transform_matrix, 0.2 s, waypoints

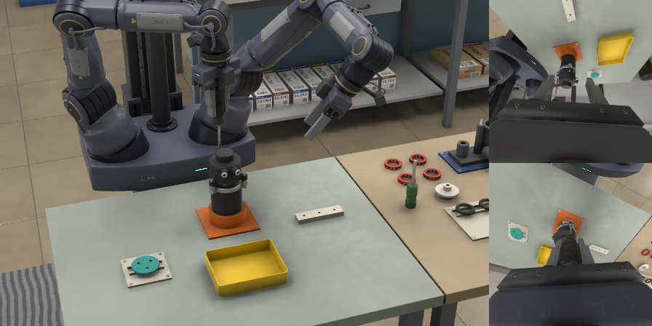R 363 66 288, 0 0 -100, -44 90 0, 29. L 485 251 269, -20 -54 -82, 94 -34 0, 61. Base. Camera 1968 -352 1146, -82 24 -52, 30 95 -2
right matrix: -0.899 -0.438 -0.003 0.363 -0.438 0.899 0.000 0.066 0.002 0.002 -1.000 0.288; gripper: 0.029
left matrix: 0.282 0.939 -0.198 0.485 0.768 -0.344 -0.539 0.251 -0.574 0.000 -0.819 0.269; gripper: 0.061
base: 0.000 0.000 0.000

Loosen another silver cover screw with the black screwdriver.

right matrix: -1.000 0.017 -0.003 0.363 0.017 1.000 0.001 0.067 0.003 0.001 -1.000 0.288; gripper: 0.019
